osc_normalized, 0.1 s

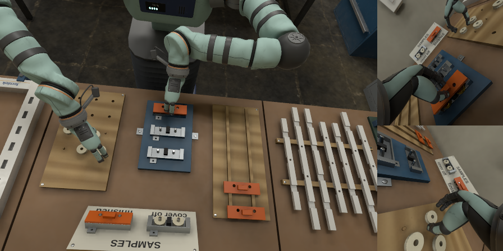R 607 -153 39, 0 0 -100, 83 56 0, 42, tips 13 12 104, 20 66 106, 5 67 105. L 451 42 52, 1 2 -100, -100 4 -1, 9, tips 14 -28 104, 20 -51 105, 5 -50 105. Camera 816 52 677, -44 8 -90, -5 99 11

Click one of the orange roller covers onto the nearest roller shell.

[0.000, 0.000, 0.000, 0.000, 0.000, 0.000, -0.03, 0.000, 0.000, 0.000, 0.000, 0.000, 0.000, 0.000, 0.000, 0.000, -0.002, -0.001, -0.006, 0.000, 0.000, 0.000, 1.00, 0.000, 0.000, 0.000, 0.000, 0.000, 0.000, 0.000, 0.000, 0.000]
